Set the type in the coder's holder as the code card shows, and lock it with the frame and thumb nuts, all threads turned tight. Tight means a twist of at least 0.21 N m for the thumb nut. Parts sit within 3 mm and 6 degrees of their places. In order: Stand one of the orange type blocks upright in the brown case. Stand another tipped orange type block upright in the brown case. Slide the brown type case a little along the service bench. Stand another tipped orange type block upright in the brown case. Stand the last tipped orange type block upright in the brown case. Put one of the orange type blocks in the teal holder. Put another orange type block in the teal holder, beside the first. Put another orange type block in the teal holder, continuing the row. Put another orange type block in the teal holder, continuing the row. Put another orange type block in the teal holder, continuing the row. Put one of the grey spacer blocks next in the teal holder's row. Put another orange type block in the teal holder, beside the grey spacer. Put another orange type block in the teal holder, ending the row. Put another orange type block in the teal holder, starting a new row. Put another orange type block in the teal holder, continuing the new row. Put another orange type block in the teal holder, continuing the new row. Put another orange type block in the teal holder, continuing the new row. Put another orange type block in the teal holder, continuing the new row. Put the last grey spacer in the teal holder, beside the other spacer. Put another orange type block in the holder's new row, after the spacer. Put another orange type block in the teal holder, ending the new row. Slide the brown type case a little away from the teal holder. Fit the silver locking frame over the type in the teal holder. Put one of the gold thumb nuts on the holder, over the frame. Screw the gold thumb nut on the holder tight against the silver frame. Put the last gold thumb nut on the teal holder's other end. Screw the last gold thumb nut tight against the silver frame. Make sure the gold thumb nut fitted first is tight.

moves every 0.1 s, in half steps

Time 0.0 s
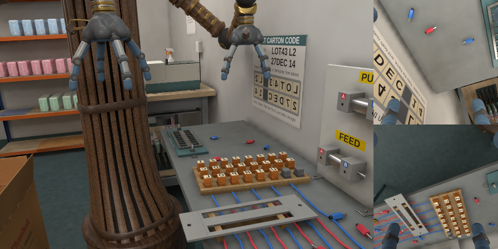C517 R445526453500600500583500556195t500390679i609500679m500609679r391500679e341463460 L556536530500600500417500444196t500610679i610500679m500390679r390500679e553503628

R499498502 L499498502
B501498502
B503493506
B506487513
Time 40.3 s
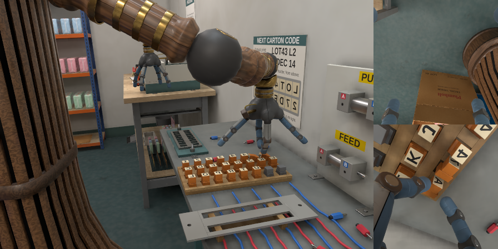C517 R561596481499600500503500600027t500477679i646500658m500523679r355500658e511510391 L447562651500600500593500463196t500610679i610500679m500390679r390500679e390407625

R498528500
R498526498
R498522498
R498516498
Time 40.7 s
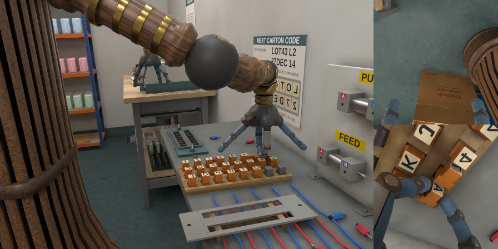C517 R561601482499600500503500600027t500477679i646500658m500523679r355500658e510512392 L447562651500600500593500463196t500610679i610500679m500390679r390500679e390407625

R498508498
hold
hold
Rt500506500m500494500
hold
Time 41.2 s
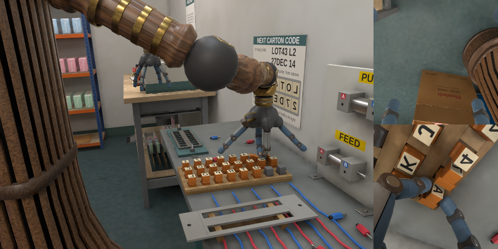C517 R561602482500600500503500600022t500480680i646500658m500521679r355500658e509513393 L447562651500600500593500463196t500610679i610500679m500390679r390500679e390407625

Rt500506499m500494499
Rt500504499m500496499
Rt500504498i499500501m500494497r501500500
Rt500506497i493500506m500491495r504500504
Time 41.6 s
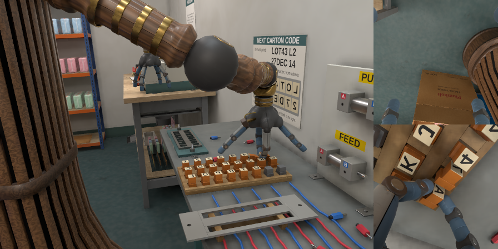C517 R561602482500600500503500600017t500482679i645500658m500519679r357500660e509513393 L447562651500600500593500463196t500610679i610500679m500390679r390500679e390407625

Rr507500506
Rt500506497i492500506m501491496r507500505
Ri492500506r507500505
Ri492500506r506500504
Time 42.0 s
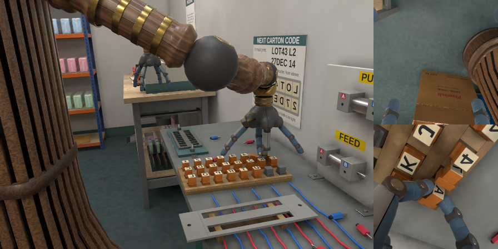C517 R561602482500600500503500600016t500483679i635500666m500518679r366500667e509513393 L447562651500600500593500463196t500610679i610500679m500390679r390500679e390407625

Ri492500505r508500505
R500498498i492500505r508500505
R506498500i494500504r507500504
R508496500i494500504r506500503
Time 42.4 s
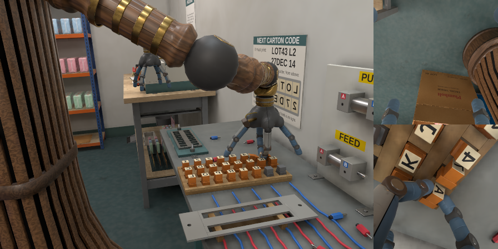C517 R562602482499600500503500600016t500483679i627500672m500518679r374500672e510513393 L447562651500600500593500463196t500610679i610500679m500390679r390500679e390407625

R508496500
R506494500i499500500r504500502
R506492500
R506492498i500499500m498491496
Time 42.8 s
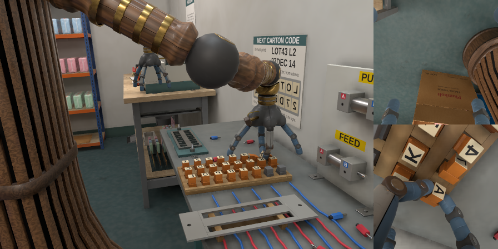C517 R564601482499600500503500600016t500483679i624500673m502518679r378500674e510512394 L447562651500600500593500463196t500610679i610500679m500390679r390500679e390407625

R506492498i497500501
R506494500
R506496500
R508496500
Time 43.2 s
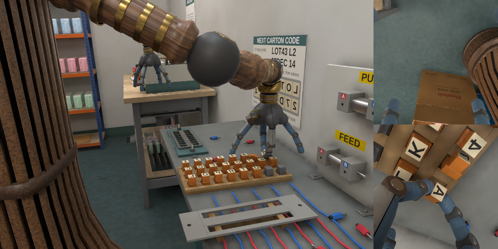C517 R566600483499600500503500600016t500482679i621500675m501518679r379500674e511511395 L447562651500600500593500463196t500610679i610500679m500390679r390500679e391407625

R508496500
R506496498
R506496498e507490510
R508498500
